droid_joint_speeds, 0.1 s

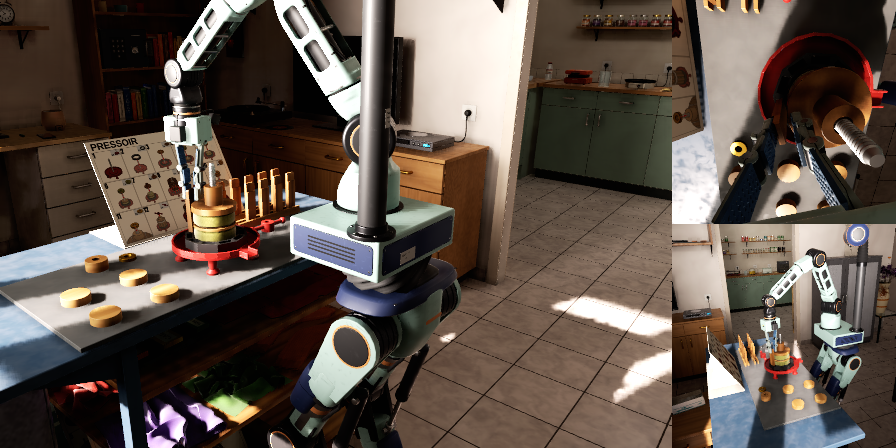R joints -34 27 -24 107 14 50 75, 480 118 981, -1 0 -100, -95 -31 1, 22. Torso joints 381. Base. Camera -650 911 1363, 61 -72 -33, -76 -65 1

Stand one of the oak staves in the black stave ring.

[-0.06, -0.20, -0.07, -0.07, -0.11, 0.25, 0.08, 0.84, 0.001, 0.000, 0.000, 0.00]
